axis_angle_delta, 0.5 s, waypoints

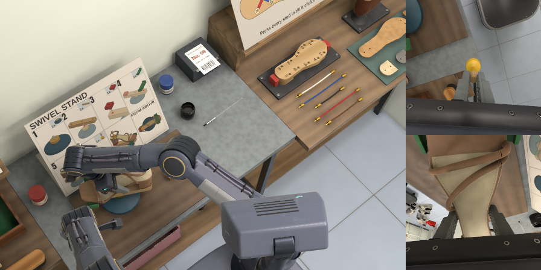R 528 10 927, -22 -45 -86, 91 -42 -1, 52. L 369 214 1023, 0 0 -100, -91 41 0, 13. Base. Camera -161 325 2590, 35 -32 -88, -62 -78 4

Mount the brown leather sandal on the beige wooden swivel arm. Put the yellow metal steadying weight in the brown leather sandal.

right position: 0.1 0.0 -0.1; rotation: -0.20 -0.97 0.12 0.1; gripper: 7.8
left position: 0.0 0.0 0.0; rotation: 0.93 -0.34 -0.17 0.1; gripper: 0.0
base: 0.0 0.0 0.0
